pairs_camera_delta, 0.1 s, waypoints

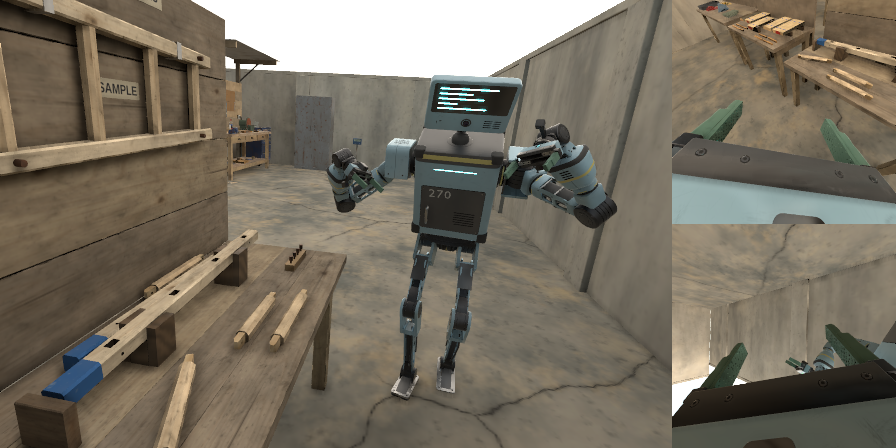R 145 -147 1513, 56 65 -51, 63 6 78, 110. L 558 -156 1109, -66 58 -48, -55 7 83, 110. Base. Camera 620, 6 -96 -27

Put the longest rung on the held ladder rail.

R: position x=+0 y=+1 z=+0 rotation rx=+0.3 ry=+0.0 rz=+0.0 | L: position x=-1 y=+0 z=+0 rotation rx=+0.0 ry=+0.0 rz=+0.1 | base forward=+81 left=+15 turn_left=-3.8
